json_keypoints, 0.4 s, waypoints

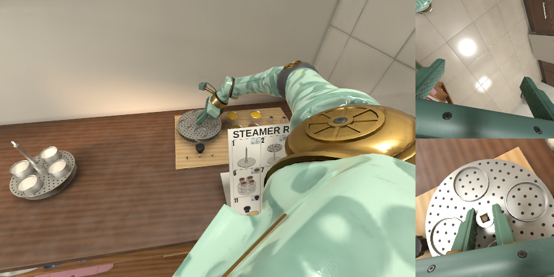R 502 -558 65, 53 32 -79, 51 -86 -1, 23. L 350 208 328, -19 48 -86, 4 88 48, 110. Base. Head -53 46. Camera 89 -65 609, 42 -56 -72, -80 -60 0
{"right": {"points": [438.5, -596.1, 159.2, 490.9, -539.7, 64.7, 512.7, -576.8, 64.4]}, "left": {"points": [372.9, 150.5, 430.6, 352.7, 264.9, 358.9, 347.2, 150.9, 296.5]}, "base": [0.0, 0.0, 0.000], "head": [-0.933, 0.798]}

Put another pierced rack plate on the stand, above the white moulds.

{"right": {"points": [440.5, -571.3, 211.0, 500.4, -527.3, 116.3, 509.9, -544.9, 116.2]}, "left": {"points": [372.7, 150.9, 430.6, 352.5, 265.2, 358.9, 347.1, 151.3, 296.6]}, "base": [-0.2, -0.1, 0.000]}
